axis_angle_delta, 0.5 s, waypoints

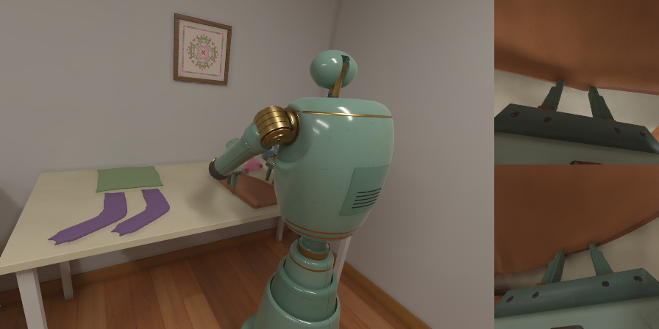R 510 -133 31, -1 21 -98, 99 11 2, 47. L 504 126 39, 0 0 -100, -100 -3 0, 47. Base. Camera -575 712 564, 81 -50 -31, -49 -86 11

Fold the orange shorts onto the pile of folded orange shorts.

right position: 0.1 0.0 -1.8; rotation: 0.92 -0.31 0.23 1.1
left position: -0.1 -0.1 -2.4; rotation: -0.22 -0.97 0.02 0.3
base: 0.0 0.0 0.0
